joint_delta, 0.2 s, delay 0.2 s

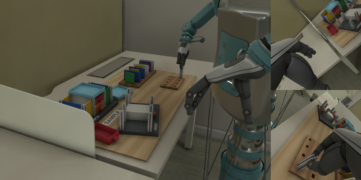R joints 78 124 -119 109 146 -46 -115, 156 -479 840, 4 7 -100, 58 81 8, 2, tips 15 34 123, 17 57 125, 7 44 71. L joints 52 119 -52 139 106 -36 -8, 329 362 1022, 0 0 -100, -87 50 0, 96, tips 15 12 123, 21 -106 124, 4 -106 125. Torso joints 296. Base. Camera 561 808 1278, -11 -91 -40, -99 11 2

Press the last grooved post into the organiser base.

R497503506503499498503498t503514495i502486494m500500495 B500500500
